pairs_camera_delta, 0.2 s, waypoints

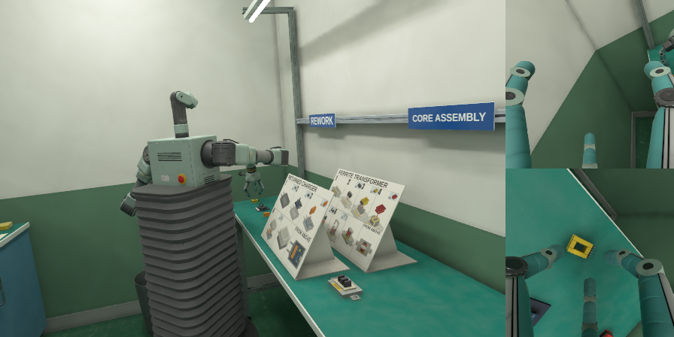R 17 143 1998, 15 86 48, 85 -36 37, 52, tips 0 -45 147, 25 15 147, -25 14 147. L -340 -37 2028, 79 -9 61, 62 11 -78, 142, tips 0 82 147, 71 -41 147, -71 -41 147. Base. Camera 520, -9 -98 -16

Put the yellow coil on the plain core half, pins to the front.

R: position x=+2 y=+21 z=+14 rotation rx=-13.5 ry=+1.3 rz=+3.0 grip=-1 thumb thumb_x=+0 thumb_y=+0 thumb_z=+0 index index_x=+0 index_y=+0 index_z=+0 middle middle_x=+0 middle_y=+0 middle_z=+0 | L: position x=+0 y=+1 z=+1 | base forward=+0 left=+0 turn_left=+0.0
